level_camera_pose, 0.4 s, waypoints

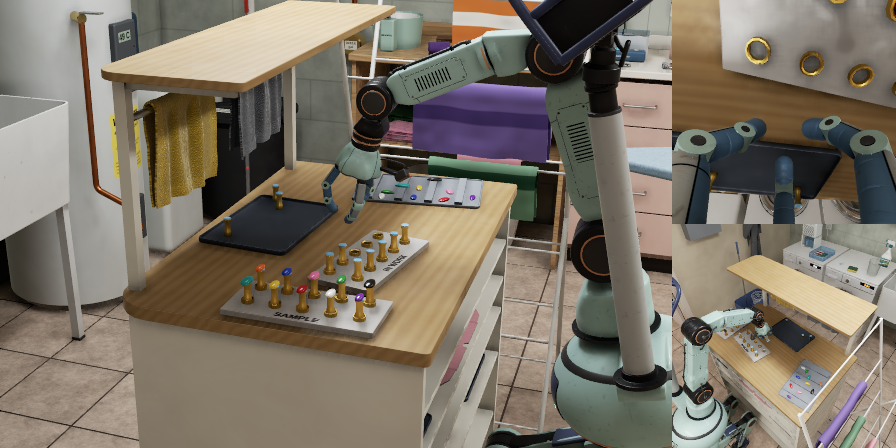R 23 673 1829, -24 96 11, -70 -9 -71, 37, tips 0 -27 147, 23 13 146, -23 13 146. Base. Camera 1600, 0 36 93, 100 0 0
R506668707476596511430491429037t500500500i500500500m500500500 B500500500

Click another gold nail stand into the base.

R466670714464592513432483429038i501500500m499500500
